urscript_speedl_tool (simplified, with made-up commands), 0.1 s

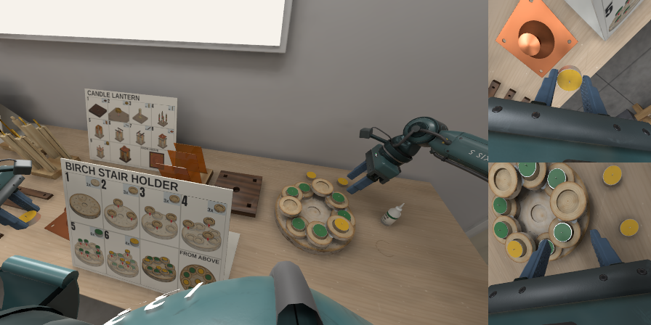R 331 420 372, -40 91 8, 44 11 89, 62. L -535 398 241, 2 100 1, 22 1 -98, 36. Base. Head 12 42. Camera 546, 0 67 74, 100 0 0

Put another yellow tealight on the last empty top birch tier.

right: speedl(in_tool([0.035, 0.250, 0.015, -0.59, -0.28, 0.96]), a=5)
right: rq_move(110)
left: speedl(in_tool([0.121, -0.142, -0.147, 0.03, 0.08, 0.07]), a=5)
left: rq_move(196)
set_base([0.000, 0.000, 0.00])
set_head([0.00, 0.00])
